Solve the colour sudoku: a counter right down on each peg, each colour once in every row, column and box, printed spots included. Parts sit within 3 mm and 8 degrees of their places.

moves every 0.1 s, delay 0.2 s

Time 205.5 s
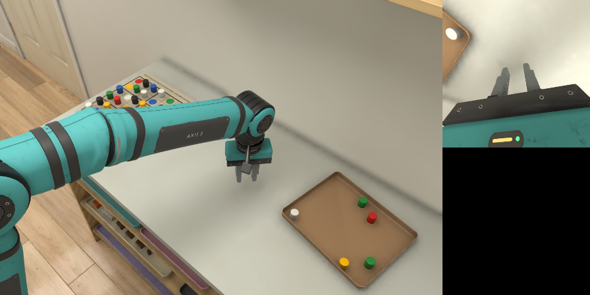C547 R519705412500600501401500488030

R561499456
R561499456
R560499455500501499500
R560500455500501499500
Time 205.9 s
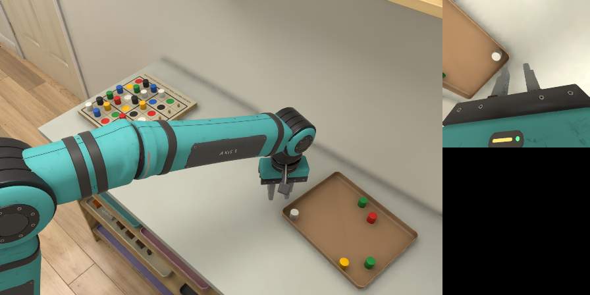C547 R539705397499600500401499490030

R560499456
R560500456499501499500
R560501456499502499500
R559503457
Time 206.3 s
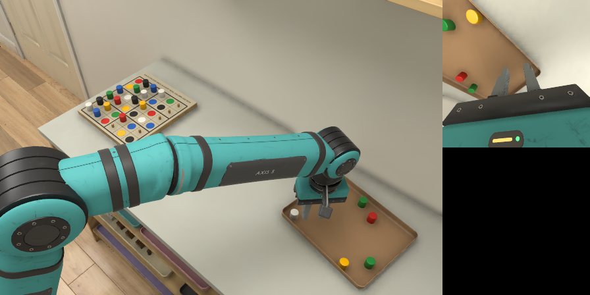C547 R559705383499600501400499491030

R557508458
R551513463500501500500
R539519471
R525520481
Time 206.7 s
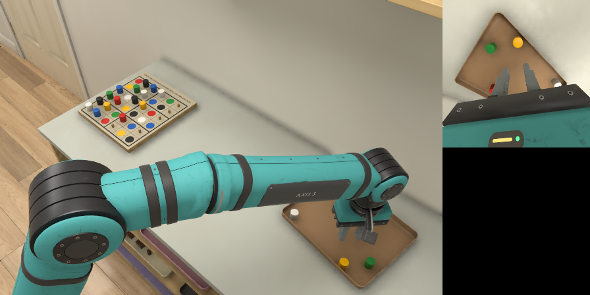C547 R576706371500600500400500493030

R513514490
hold
hold
hold
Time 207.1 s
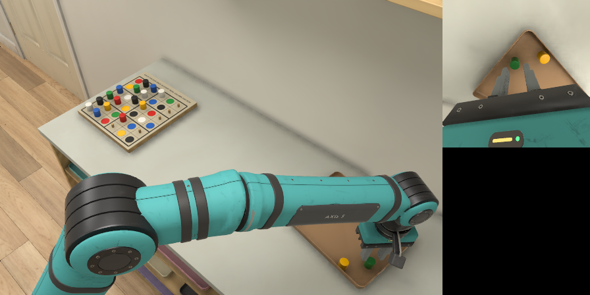C547 R589712361499600501400499493030

hold
hold
hold
R499499501
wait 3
R498507500
R498515500
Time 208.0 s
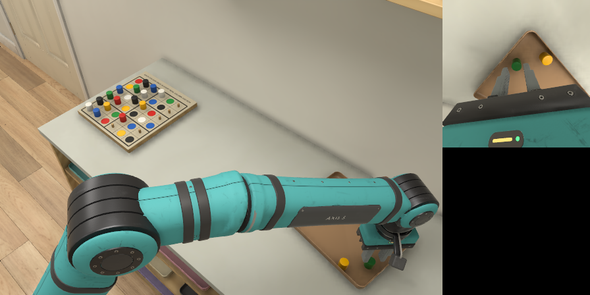C547 R590713361500600500400500493030

R498518500
R499515500
hold
hold
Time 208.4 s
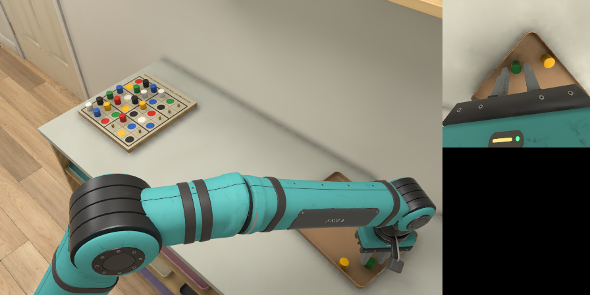C547 R590716361499600500400500493030

R498500500
R498499500500500499482
hold
hold
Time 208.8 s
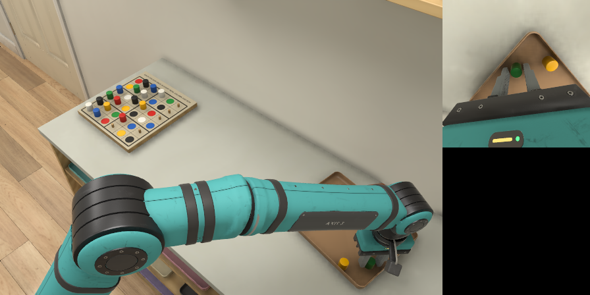C547 R590720361500600500400500493030

hold
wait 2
R499485500
R497471502
R484460510500501500500
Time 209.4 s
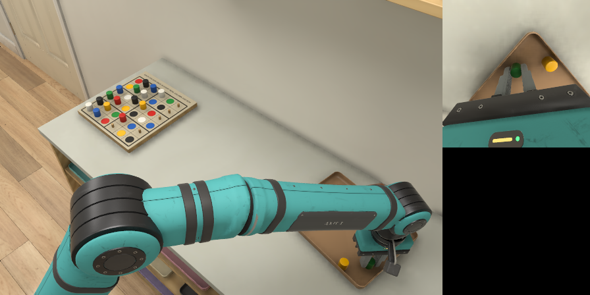C547 R589720361500600500400500493021

R469460520500502500500
R455470529500503500500
R446481534500503500500
R442492537500504501500
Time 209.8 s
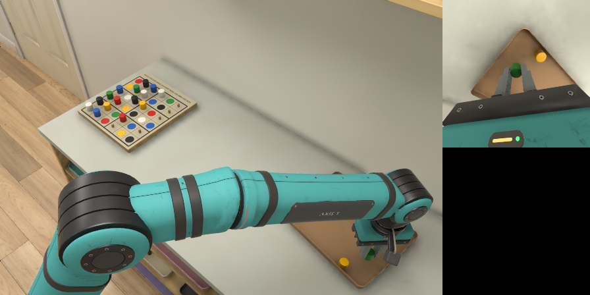C547 R587712362500600500400500494021

R440496538500504501500
R439498539500504501500
R439498539500504500500
R439498538500504500500
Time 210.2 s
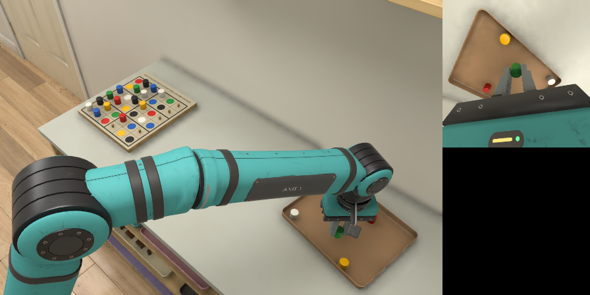C547 R570706373500600500400500498021

R440499538501504500500
R440499538501504500500
R439499538501504501500
R439499538500504501500
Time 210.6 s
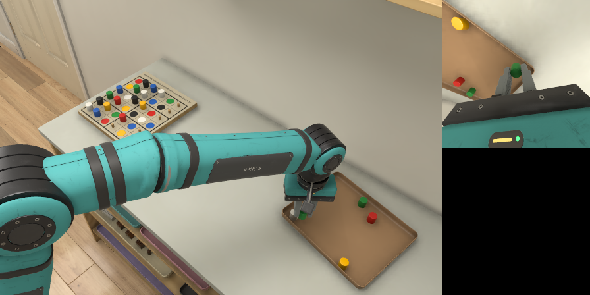C547 R550705386500600499400500502021

R439498538500504501500
R440499538500504500500
R440498538501504500500
R440499538501504500500
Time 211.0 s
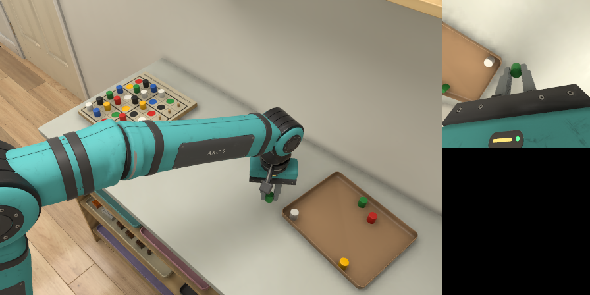C547 R528706400500600499400500508021

R440498538501504501500
R440499538501504501500
R440499538501504501500
R440499538500504500500
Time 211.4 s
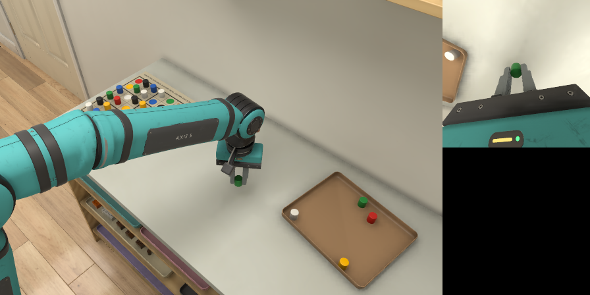C547 R509706413501600500401501512021

R440498538500504500500
R440498538500504500500
R440498538501504501500
R440499538501504501500
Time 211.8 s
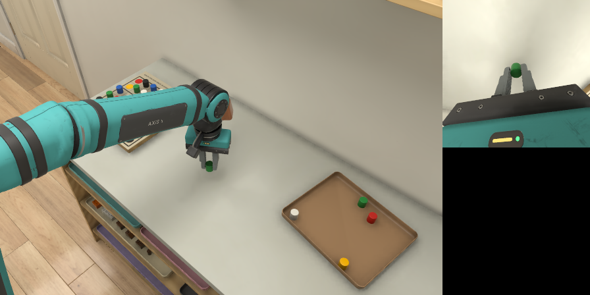C547 R489706426501600499401501517021

R440499538501504501500
R440499538501504501500
R440499538501504501500
R440498538500504501500
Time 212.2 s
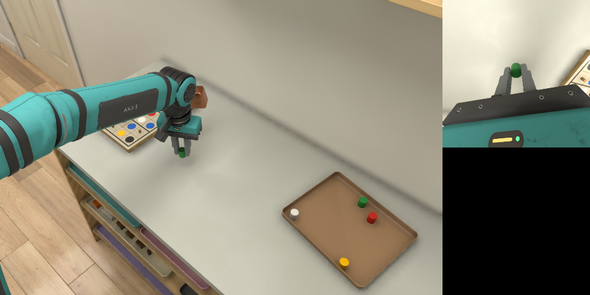C547 R469706438501600500402501521021

R440498538500504500500
R440498538500504500500
R440499537501504500500
R440499538501504501500
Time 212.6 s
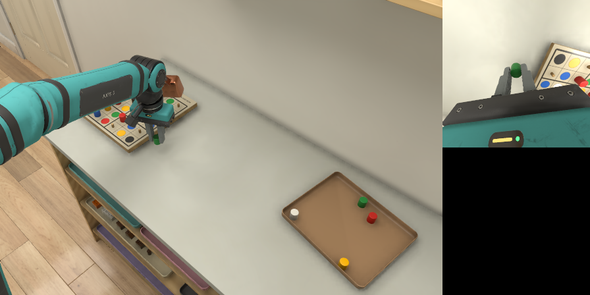C547 R450706451500600499403501526021

R440499538501504501500
R442500537500504501500
R445502534500504501500
R454505529
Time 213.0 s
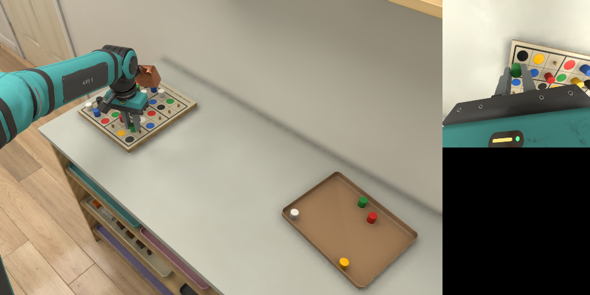C547 R430706463501600500405501530021

R465508522501503500500
R479506513501502500500
hold
hold
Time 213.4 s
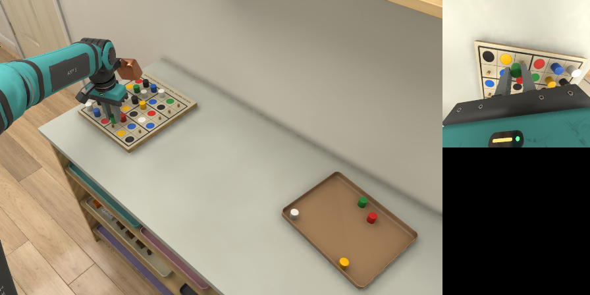C547 R414707474500600499406500534021

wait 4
R500499498
hold
R500498498
R500498498
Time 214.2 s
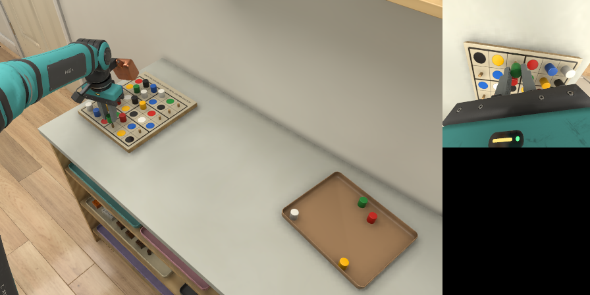C547 R411709475500600500406500535021

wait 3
R500500499
R501502499
R501504499
R500505499
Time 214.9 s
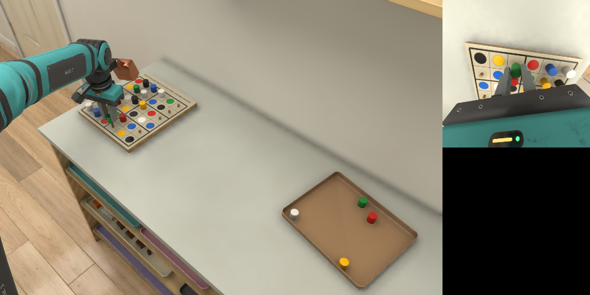C547 R412709475500600500406500535021

R500506499
R500506499
R500506499
R500506499
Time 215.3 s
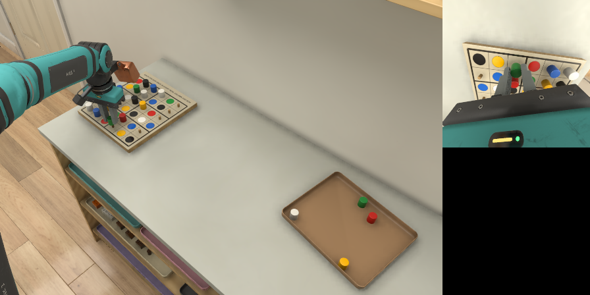C547 R412711475500600500406500535021

R499506499
R500508499
R500507499
R500505499
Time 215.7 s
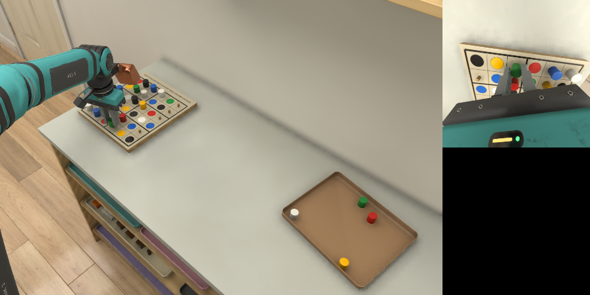C547 R412713475500600500406500535021

hold
hold
hold
R500500499500500500510
hold
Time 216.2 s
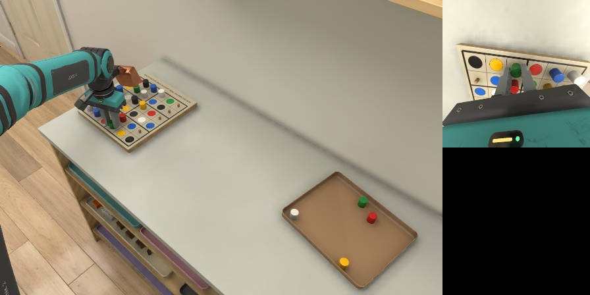C547 R412715475500600500406500535021

hold
hold
R500491498
R501477497
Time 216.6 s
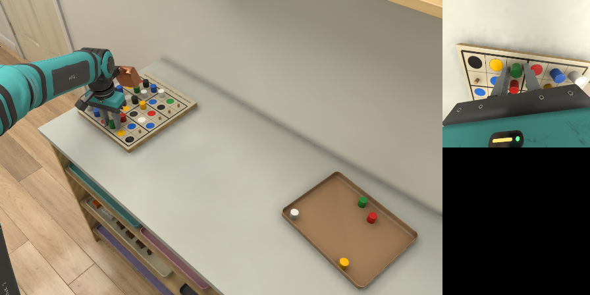C547 R412715475500600500406500535031

R512469490
R529470478500501500500
R546478466500502500500
R555488459500504500500
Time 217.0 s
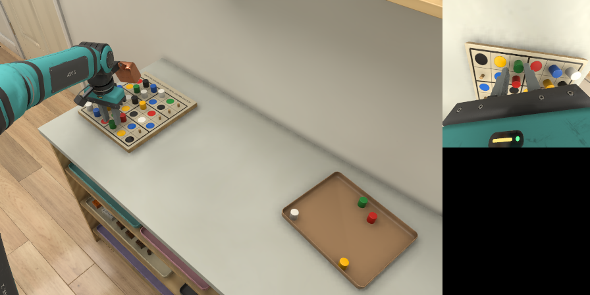C547 R414709474500600500406500535031

R559494456500504500500
R560497456500504500500
R560498456500504499500
R560499455500505499500
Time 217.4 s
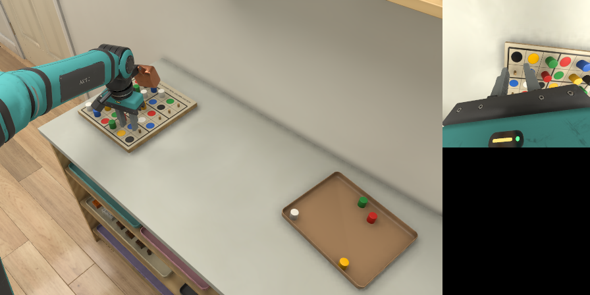C547 R429705463500600500407499538031

R561499455500505499500
R561499455500505499500
R561499455499505499500
R561499455499504499500
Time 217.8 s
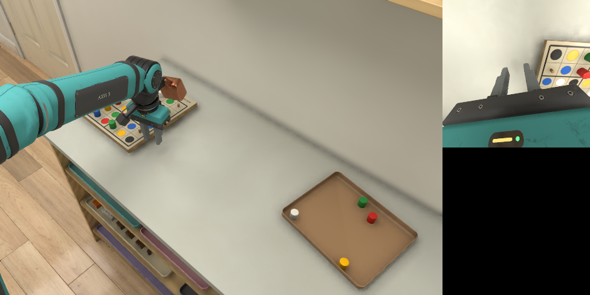C547 R452705447499600501410499543031

R561499455499504499500
R561498455500504499500
R561498455500505499500
R561499455500505499500
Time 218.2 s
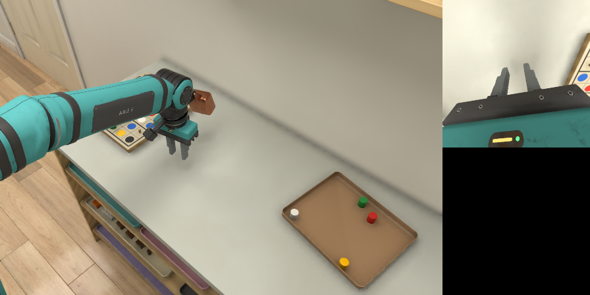C547 R472705433500600500412500548031

R561499456500505499500
R561499456499504500500
R562499455499504500500
R562499455499504499500
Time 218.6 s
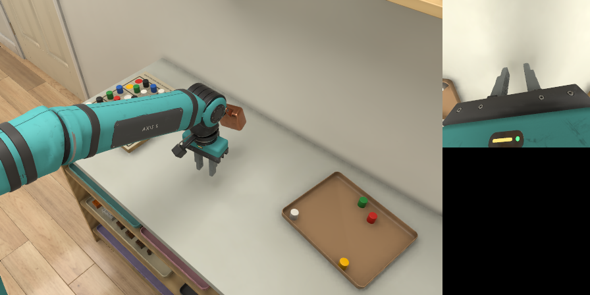C547 R492705419500600501415499553031

R561499455500505499500
R561499455500505499500
R561499455500505499500
R561499455499504499500
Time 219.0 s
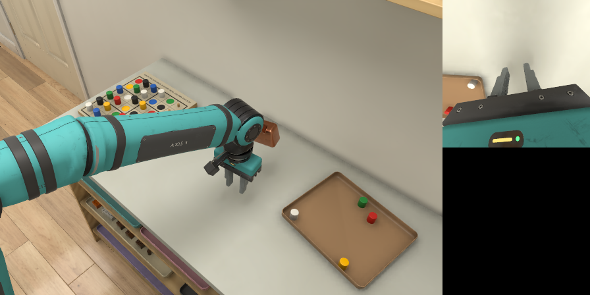C547 R509705406499600500417499556031

R561499456499504499500
R561500456499504499500
R562499456500505499500
R562500455500505500500
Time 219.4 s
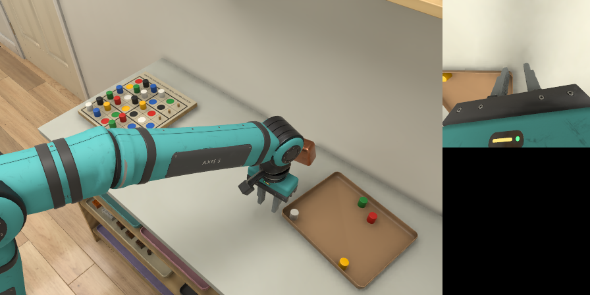C547 R532705390500600500421499561031

R562500456500505500500
R561501456499504500500
R559504457499504499500
R557509459499504499500
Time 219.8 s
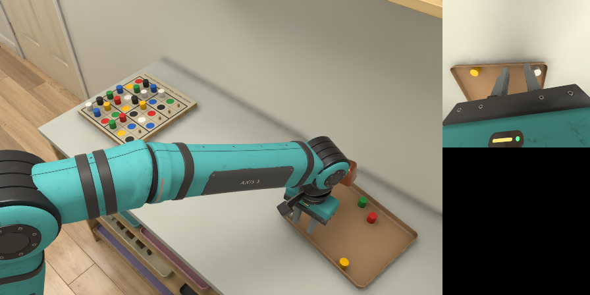C547 R552705376499600501424499565031

R548515465499504499500
R536521474499504499500
R522519484
R510513492
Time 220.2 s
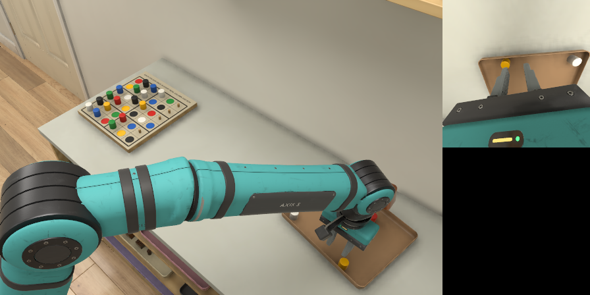C547 R569708365499600500427499568031

hold
hold
hold
hold
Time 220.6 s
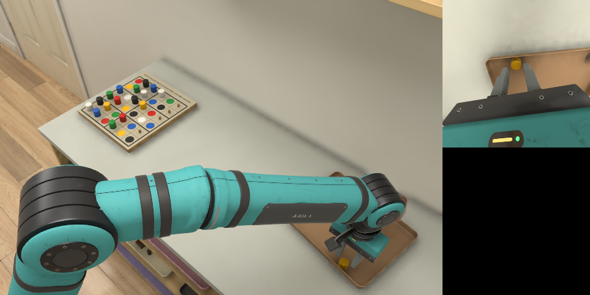C547 R574713360500600500429500570031

hold
hold
R499499501
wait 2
R499507501
R499515501
R499518501
R499515500
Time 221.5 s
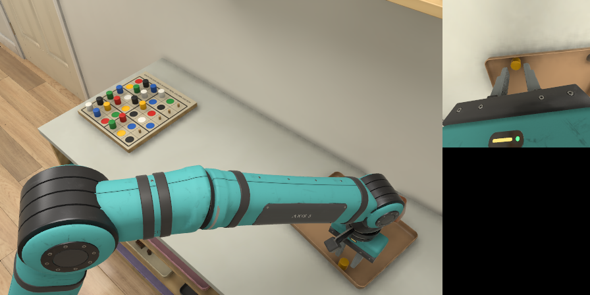C547 R574714361500600500428500570031

R499508500
hold
hold
R498499500500500500481
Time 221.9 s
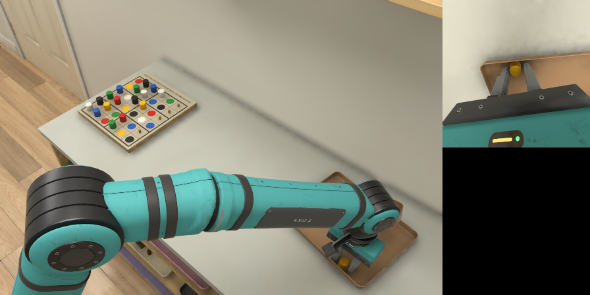C547 R574719361500600500428500570031

hold
R499499500
hold
hold
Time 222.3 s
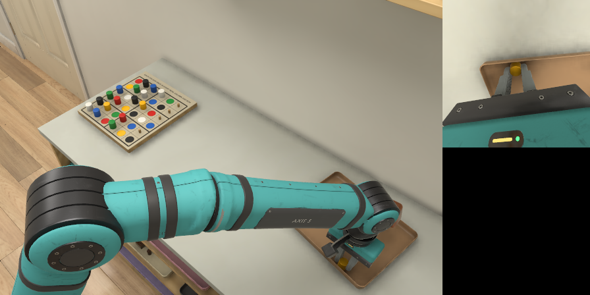C547 R574720361500600500428500570020

hold
R499485500
R497471503
R487460515500498500500
R476459529500496500500
R465470543500493500500
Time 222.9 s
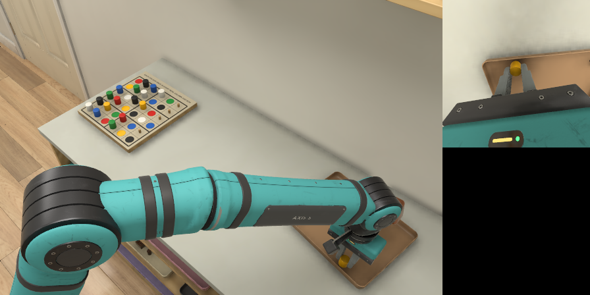C547 R574716361500600500428500570020

R459481551500491500500
R456492555501490500500
R455496556501489500500
R454498557501489500500
